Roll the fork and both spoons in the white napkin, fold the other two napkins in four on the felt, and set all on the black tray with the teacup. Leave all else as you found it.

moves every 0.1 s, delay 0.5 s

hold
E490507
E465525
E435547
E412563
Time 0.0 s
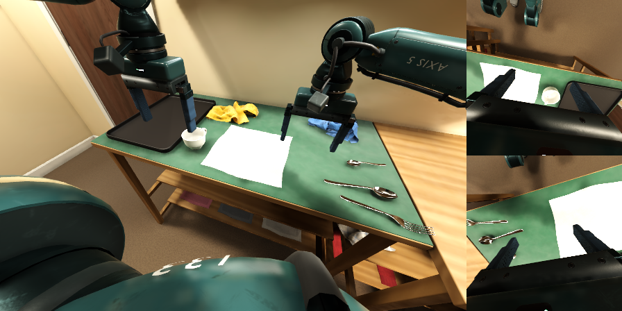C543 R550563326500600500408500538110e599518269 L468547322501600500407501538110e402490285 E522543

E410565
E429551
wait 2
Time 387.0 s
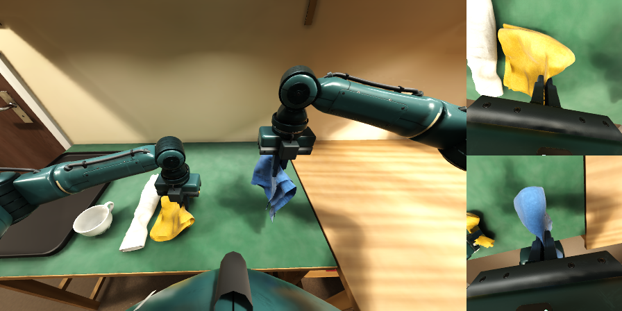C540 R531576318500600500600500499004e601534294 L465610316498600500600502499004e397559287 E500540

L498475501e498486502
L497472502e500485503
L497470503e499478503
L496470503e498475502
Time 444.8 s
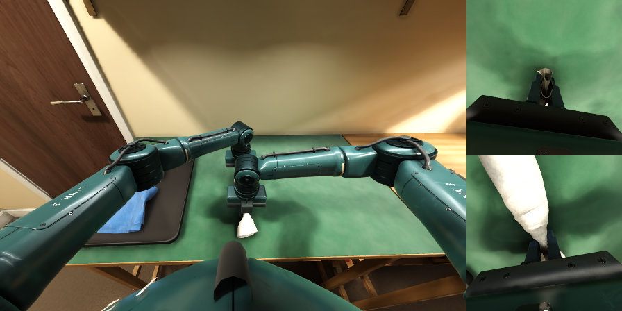C542 R513626313503600501600497499012e583554301 L512626351503600500600497499013e453559303 E500542

hold
L499502500500500500497
hold
hold
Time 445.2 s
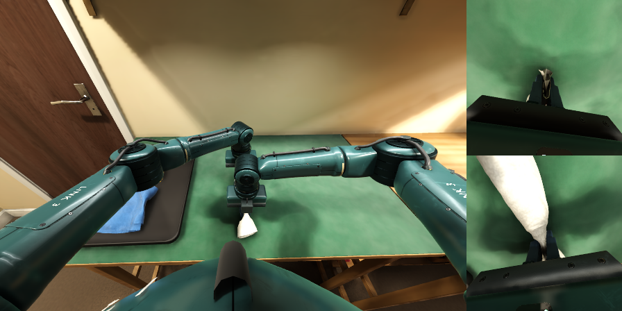C542 R513625313503600500600497499010e583554301 L512626351504600500600496500008e453559303 E500542

hold
hold
hold
hold
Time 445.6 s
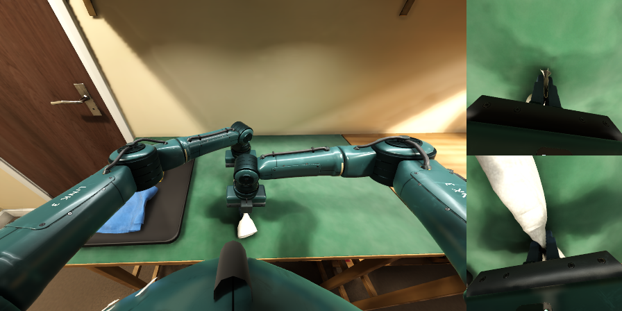C542 R513625313503600500600497500009e583554301 L512626352504600501600496500005e453559303 E500542

hold
hold
hold
hold
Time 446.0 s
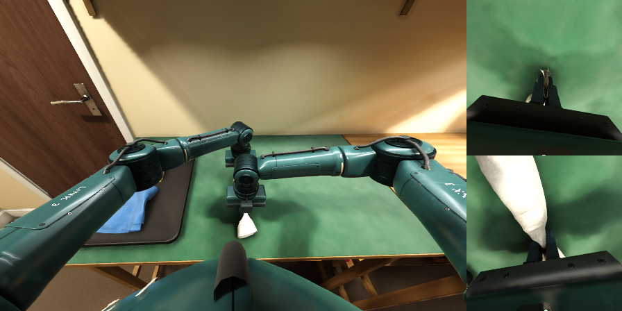C542 R512625313503600500600497500009e583554301 L512626352504600501600496500005e453559304 E500542

hold
hold
hold
hold
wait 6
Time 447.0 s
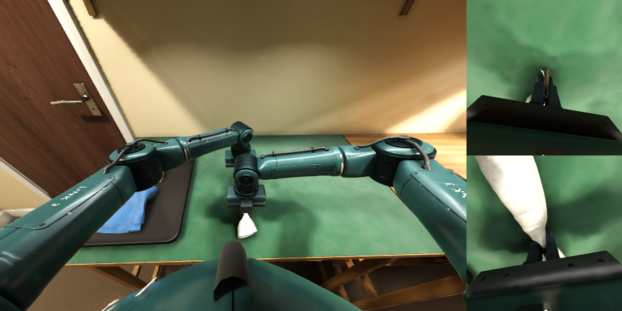C542 R512625313503600500600497500009e583554301 L512626352504600501600496500005e453559304 E500542

hold
hold
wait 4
R501500501 L499501500
R501499501 L499500500
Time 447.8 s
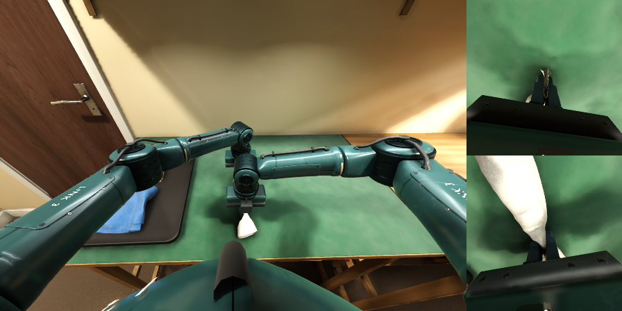C542 R512625313503600500600497500009e583554301 L512626352504600501600496500005e453559303 E500542

R500497501 L499498500
R500495501 L499495500
R500493501 L499493500
R500493500 L499493500
R500492500 L499492500
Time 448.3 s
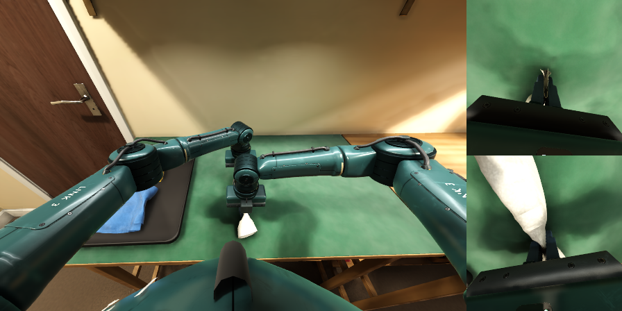C542 R513625313503600500600497500009e583553301 L512626351504600500600496500005e452559303 E500542

R500492501 L499492500
R499492501 L498492500
R497491500 L496491500
R494490500 L494490500
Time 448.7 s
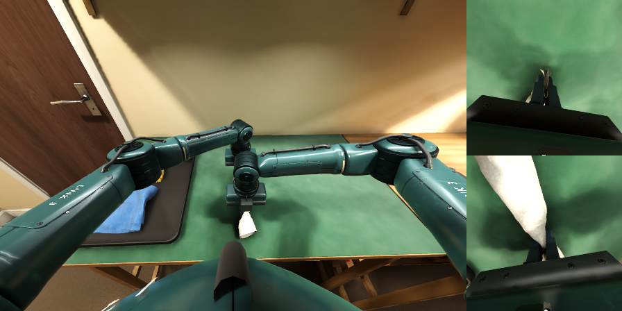C542 R512623313503600500600497500009e583552301 L512623351504600500600496500005e452558304 E500542

R493489500 L493489500e492491503
R492489500 L492489500
R491488501 L490489500
R490488501 L490489499499500500500
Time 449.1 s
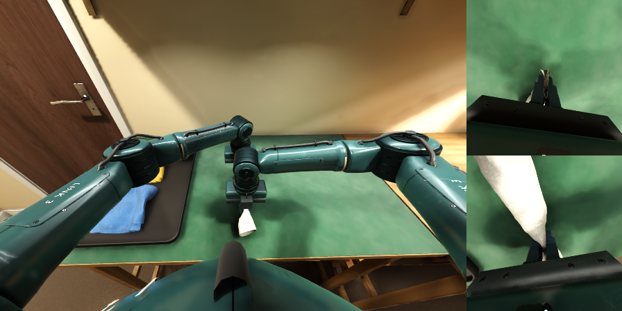C542 R512619313503600500600497500009e583551301 L511619351504600501600496500005e450557304 E500542

R491489500500501500497 L490489499
R492491500 L491491500
R493492501 L492492500
R495494501 L494494500
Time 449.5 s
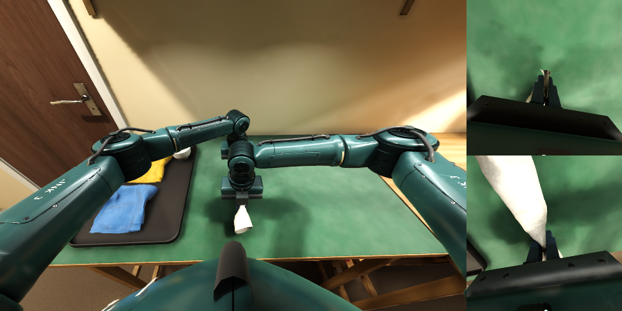C542 R508614313503600500600497500008e580548303 L507614352504600501600496500005e446553305 E500542

R497496500 L497496500
hold
L499500500
hold
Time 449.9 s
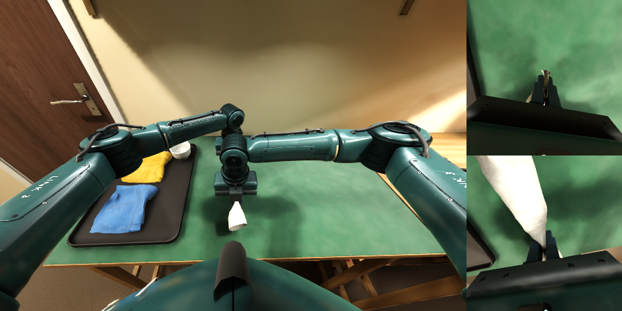C542 R504610313503600500600497500008e577547304 L503610351504600500600496500005e442551305 E500542

hold
hold
hold
hold
hold
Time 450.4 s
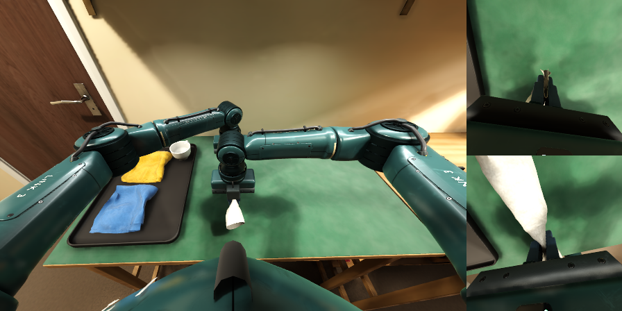C542 R503609313503600500600497500009e576546304 L502609352504600500600496500005e441551305 E500542

hold
hold
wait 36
B500501500
B500506500
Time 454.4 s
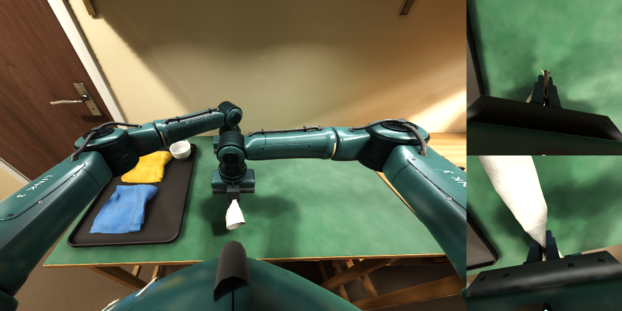C542 R503609313503600500600497500009e576546304 L502609352504600500600496500005e441551305 E500542

B500513500
B500519500
B501524500
B501529500
B500532500
B500534500
B500533499
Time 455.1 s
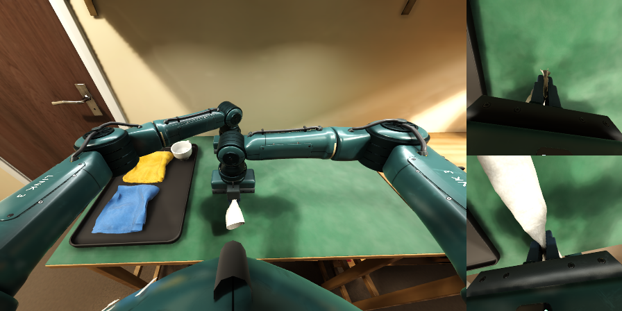C542 R503609313503600500600497500009e575546304 L502609352504600500600496500005e440551305 E500542

B501532499
B501530500
B500526500
B500521500
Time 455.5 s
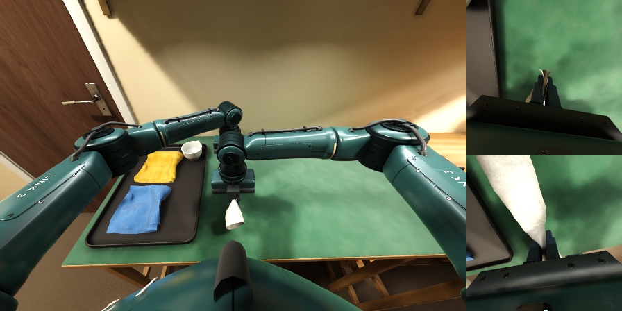C542 R503609313503600500600497500009e574546304 L502609352504600500600496500005e439551305 E500542

L501499499 B500515500
B500508500
hold
hold
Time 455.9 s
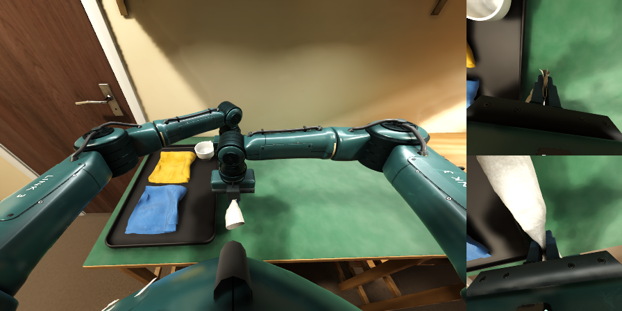C542 R503609313503600500600497500009e575546304 L502609352504600500600496500005e440551305 E500542

R500500501500501500497
hold
hold
R501499500501501500497
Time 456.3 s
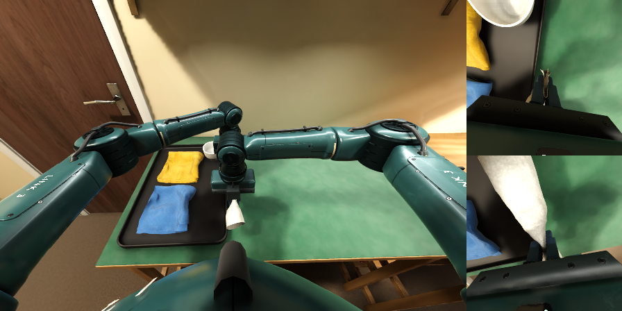C542 R504609313503600500600497500009e576546304 L503609351504600500600496500005e441551305 E500542

hold
hold
hold
hold
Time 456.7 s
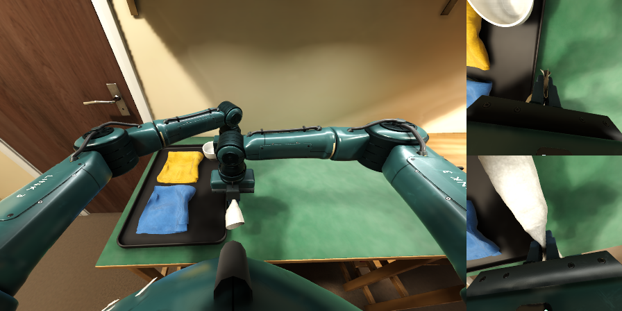C542 R503609313503600500600497501008e576546304 L502609351504600500600496500005e441551305 E500542

R500500500500500500500 L500500500
hold
R500500500500501500497
hold
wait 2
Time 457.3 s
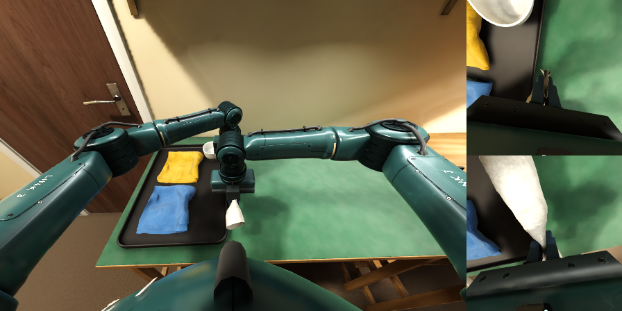C542 R503609313503600500600497501008e576546304 L502609351504600500600496500005e441551305 E500542

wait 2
R497500501 L497500500
R494500501 L493500501
R489500502 L488501502
R484501503 L484501502
R481501504 L480501503
R478501504 L477501504
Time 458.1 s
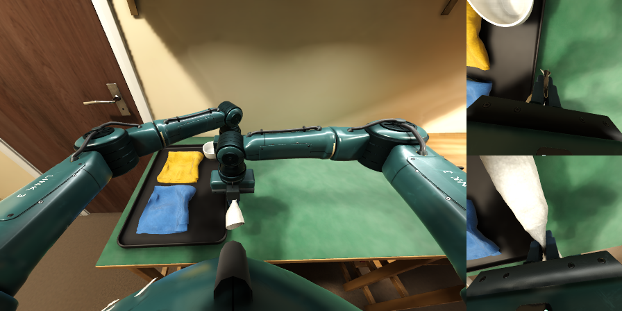C542 R503609313503600500600497501008e575546304 L502609352504600500600496500005e440551305 E500542

R477501504 L477502504
R478502505500502501500 L477502503
R480502505 L478502503
R481502504 L481503503
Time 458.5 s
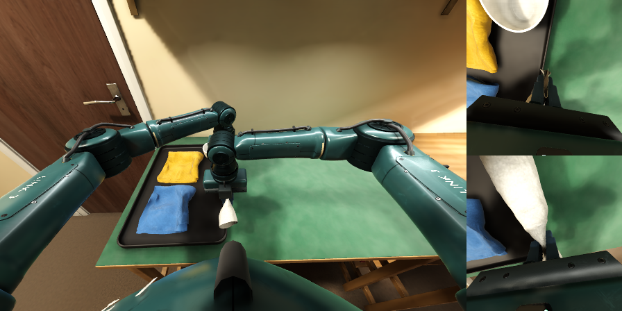C542 R496609314503600500600497501008e569547305 L495610353504600500600496500005e435552305 E500542

R486503503 L486503502
R491504503 L491504501
R495506502 L495506501
R498508502 L497508501
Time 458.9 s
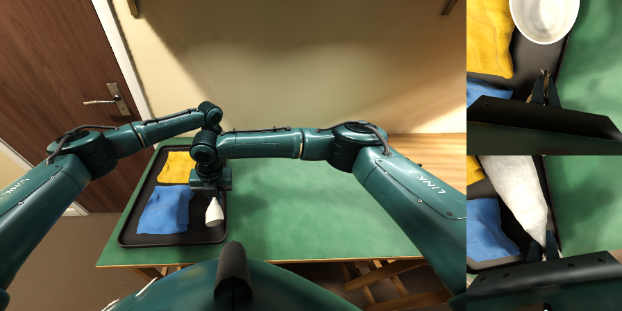C542 R487610316503600500600497501009e559548306 L485610355504600500600496500005e428552303 E500542

R500511502 L499511500
R500512501 L499513500
R500511501 L500512499
R501508501 L500508500
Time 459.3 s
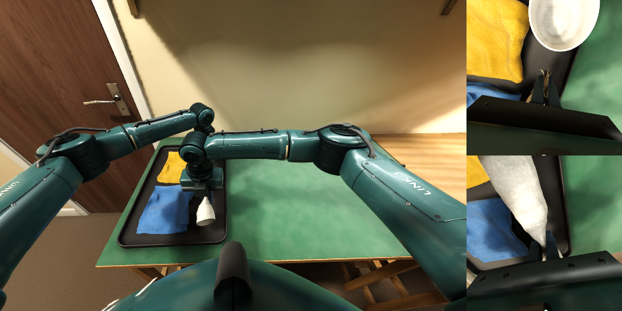C542 R482613317503600500600497501008e554550305 L481613356504600500600496500005e425553303 E500542

R501504501 L500504500
hold
hold
hold
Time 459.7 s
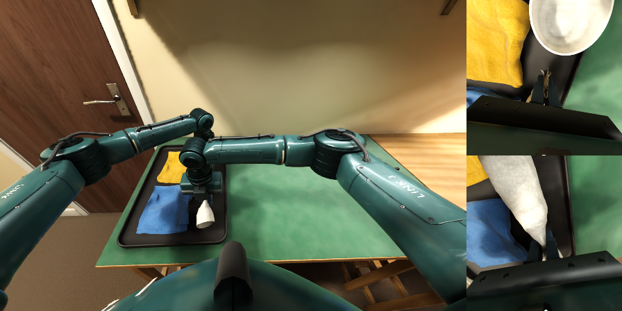C542 R481617317503600500600497501008e553552305 L480617356504600500600496500005e426555302 E500542

hold
hold
hold
hold
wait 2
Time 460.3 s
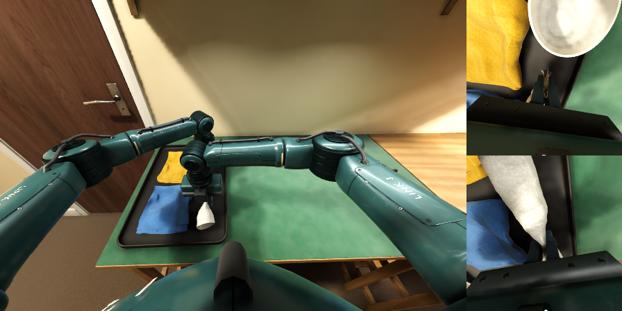C542 R481618317503600500600497501009e553553305 L480618356504600500600496500005e426556302 E500542

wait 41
R501501501 L500501499
R501502501 L500502499
R501504501 L500504500
R500505501 L500506500
R500507500 L500507499
R501507500 L500508499
R501507501 L500507500
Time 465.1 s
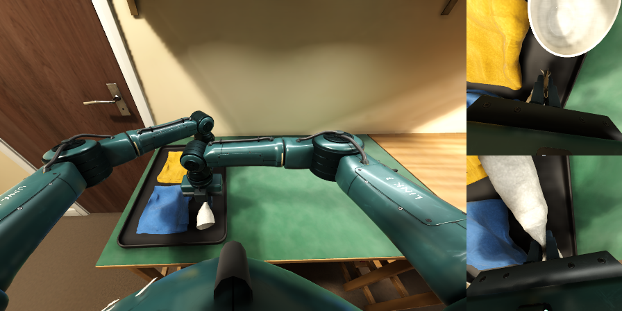C542 R481619317503600500600497501009e553553305 L481619356504600500600496500005e426556302 E500542

R501506501e500499500 L500506500
R500505500 L500505500
R500503500 L500503500
hold
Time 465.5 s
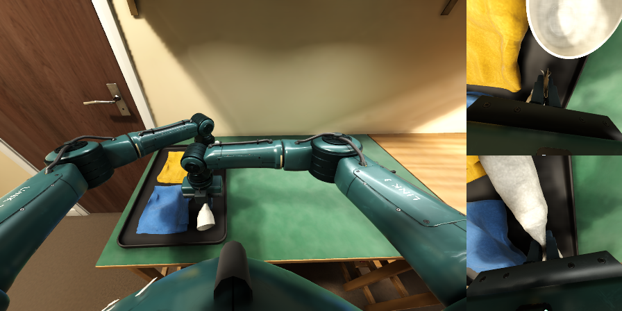C542 R481621317503600500600497501009e553555304 L480621356504600500600496500005e426558302 E500542

L499501500
hold
hold
hold
